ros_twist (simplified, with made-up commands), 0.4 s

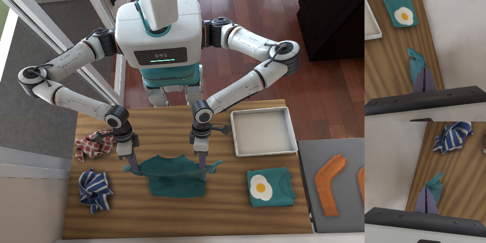R 559 -140 1079, 57 0 -82, -82 -14 -56, 3. L 561 139 1080, 57 0 -82, 81 -14 56, 3. Base. Camera 636 110 1899, -30 -5 -95, 4 100 -7

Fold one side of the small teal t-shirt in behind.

right_twist: {linear: {x: -0.122, y: 0.000, z: -0.108}, angular: {x: 0.01, y: 0.14, z: -0.02}}
right_gripper: {position: 0.003}
left_twist: {linear: {x: -0.124, y: 0.000, z: -0.108}, angular: {x: 0.00, y: 0.16, z: -0.01}}
left_gripper: {position: 0.000}
cmd_vel: {linear: {x: 0.000, y: 0.000}, angular: {z: 0.000}}
